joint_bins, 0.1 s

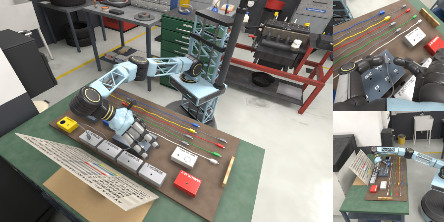R joints -2 73 92 42 -32 115 -15, 693 429 98, -67 27 -69, 26 96 12, 23, tips 0 -24 158, 30 123 159, 0 22 160, -30 124 157. Torso joints 241. Base. Camera 933 887 704, -44 -58 -68, -82 56 5

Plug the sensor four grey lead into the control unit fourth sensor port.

128 129 127 128 127 128 126 39 128 128 128 128 128 128 128 128 128 128 128 128 128 128 128 128
